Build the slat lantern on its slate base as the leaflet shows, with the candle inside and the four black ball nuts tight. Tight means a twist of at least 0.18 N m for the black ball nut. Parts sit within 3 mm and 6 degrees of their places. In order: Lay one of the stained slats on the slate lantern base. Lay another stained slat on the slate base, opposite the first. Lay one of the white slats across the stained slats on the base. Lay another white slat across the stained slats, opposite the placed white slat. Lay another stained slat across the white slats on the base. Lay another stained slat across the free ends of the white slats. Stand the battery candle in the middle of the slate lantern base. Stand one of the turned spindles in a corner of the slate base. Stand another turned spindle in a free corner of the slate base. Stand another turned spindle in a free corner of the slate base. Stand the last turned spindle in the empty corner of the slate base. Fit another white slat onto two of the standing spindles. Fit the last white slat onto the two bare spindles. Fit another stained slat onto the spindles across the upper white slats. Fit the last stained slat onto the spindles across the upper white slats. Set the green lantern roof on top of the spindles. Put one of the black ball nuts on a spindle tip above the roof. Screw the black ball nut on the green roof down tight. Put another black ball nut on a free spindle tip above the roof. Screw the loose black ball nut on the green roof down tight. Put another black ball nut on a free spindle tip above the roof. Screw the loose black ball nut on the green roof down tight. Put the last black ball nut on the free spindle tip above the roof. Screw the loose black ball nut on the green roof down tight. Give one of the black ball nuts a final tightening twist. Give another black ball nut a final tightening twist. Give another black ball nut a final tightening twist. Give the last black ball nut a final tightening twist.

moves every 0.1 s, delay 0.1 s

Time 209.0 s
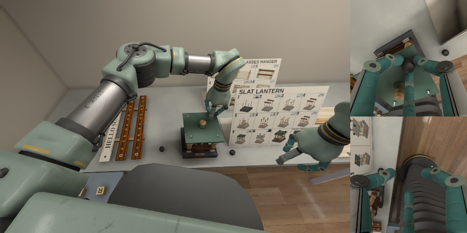C551 R597605288500600500474500404053t500465647i530517647m470517647e645546236 L544611343500600500599500484021t500518647i517491646m484492646e475542325 E508550

L497498499500571500500
L497498499501571500500m517506492
L497498500501571500500
L497498500500571500500e504499499
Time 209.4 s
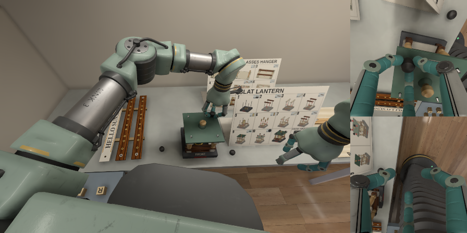C551 R597605288500600500473500404053t500465647i530517647m470517647e645546236 L544611343500600500552500415021t500517647i518491646m484492647e476539325 E508550

L497498500500570500500
L498498500500564500500
L498498500500554500500
L498498500500535500500
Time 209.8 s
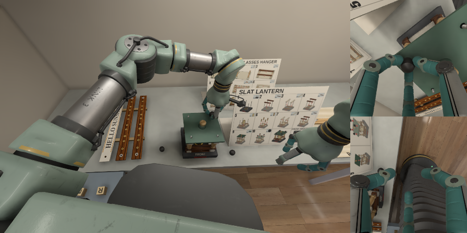C551 R597605288500600500474500404053t500465647i530517647m470517647e645546236 L543611343500600500474500403021t500517646i518491646m484491647e476538325 E508550

Lt499490495i488506494m514506493
Lt499489494i486506493m516507492
L499498499501501500500t499488494i485507493
hold
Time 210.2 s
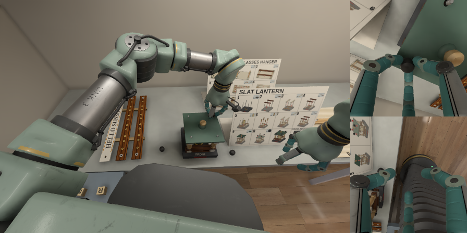C551 R598605288500600500473500404053t500465647i530517647m470517647e645546236 L543611343500600500454499411021t500517646i518490646m484491647e476538325 E508550

hold
L498498499500495500500t500491496i489505495m513506494
L498497499500488500500t500497499i496502499m504502499
L498497499500468499500t500501500i501500500m499500500
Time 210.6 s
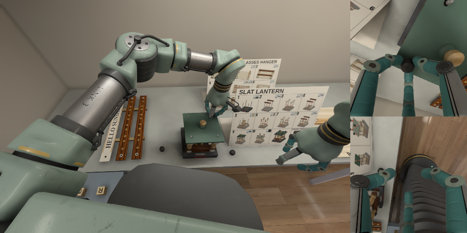C551 R598605288500600500473500404053t500465647i530517647m470517647e645546236 L543611343500600500456500410021t500517646i518490646m484491647e477538325 E508550

L498498499500448499500t500502500i501499500m498499500
L498498499500434500500t500503499i502498499m497499499
L499499499500429500500t500504499i502497499m496498499
L499498499500428500500t500506500i504496500m495497500
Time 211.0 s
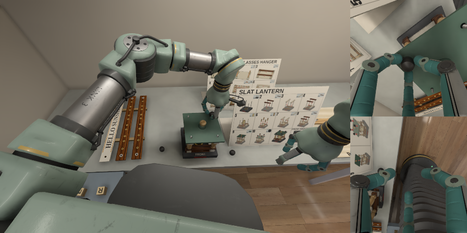C551 R598605288500600500473500404053t500465647i530517647m470517647e645546236 L543611343500600500515500401027t500520646i521489646m482490647e476539325 E508550

L499499498500427500500t500507500i503497500e501512501
L498499498500427500500t500504500i501499500
L499499498500427500500t500501500i499500500
L499498499501427500500
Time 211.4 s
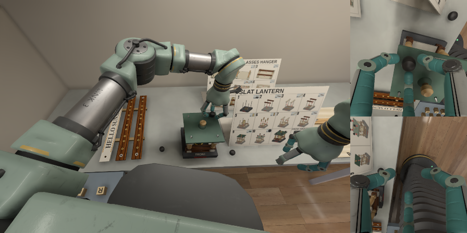C551 R598605288500600499473500404053t500465647i530517647m470517647e645546236 L543611343500600500585500448037t500527646i524487646m478487647e475542326 E508550

L499498499500427500500
L499499498500428500500
L499499498500428500500
L498499499501428500500
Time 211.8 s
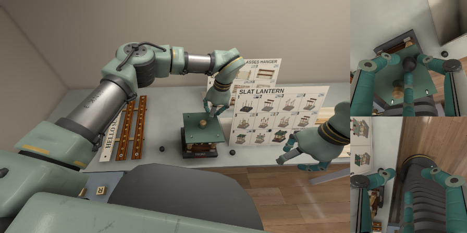C551 R598605288500600500473500404053t500465647i530517647m470517647e645546236 L543611343500600500595500532036t500526646i522487646m478487647e475544326 E508550

L498499499501427500500e500513500
Re500500501 L498499499500427500500
L499499499500427500500
L499497500500427500500e502513500
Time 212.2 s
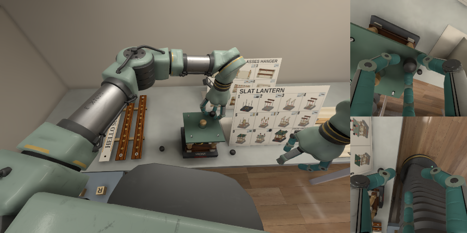C551 R598604288500600499473499404053t500465647i530517647m470517647e645545236 L543610343500600500536500593036t500526646i522487646m478487647e474546326 E508550

L499499499500427500500
L499500498500427500500
L499499498500428500500
L499499498500428500500
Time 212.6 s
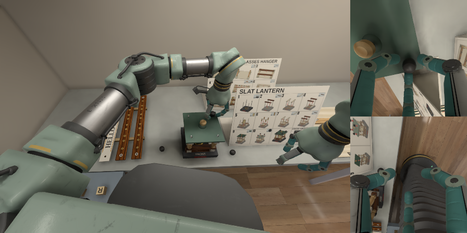C551 R598605288500600499473499404053t500465647i530517647m470517647e645545236 L543610343500600500451500587036t500526646i522487646m478487647e475552326 E508550

L498499499500428500500
L498498499500427500500e505516498
L499498499500428500500
L499499499500435500500
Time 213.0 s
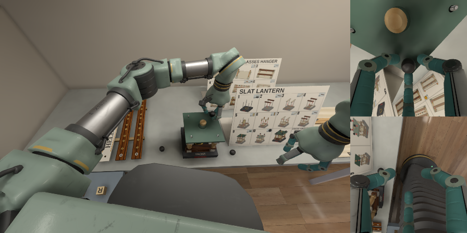C551 R598605288500600500473500404053t500465647i530517647m470517647e645545236 L543610343500600500402500519036t500526646i522487646m478487647e475557326 E508550

L499499499500445500500
L499499499500465500500
hold
L499498499501495500500
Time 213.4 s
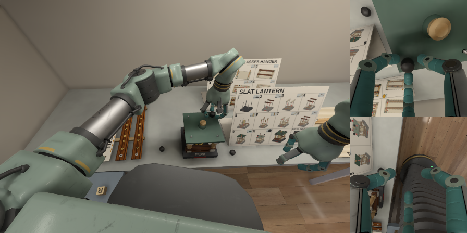C551 R598605288500600500474500404053t500465647i530517647m470517647e645546236 L543611343500600500408500460036t500526646i522487646m478487647e475560325 E508550

hold
hold
L498499499
Lt500497500i497502500m504502500
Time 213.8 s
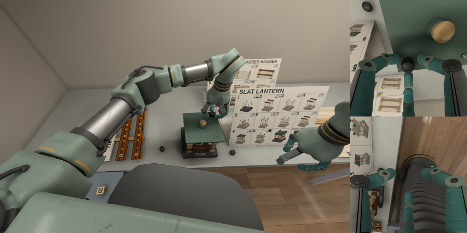C551 R598605288500600500473500404053t500465647i530517647m470517647e645546236 L543611343500600500409500458036t500526646i522487646m478487647e475560326 E508550

L498499499500501500500t500489500i491505500m509505500
Lt500497499i496502499m505503498
L499498498500502500500t500499500i499501500m502502500
L499498498500503500500t500499500i499501499m502501499
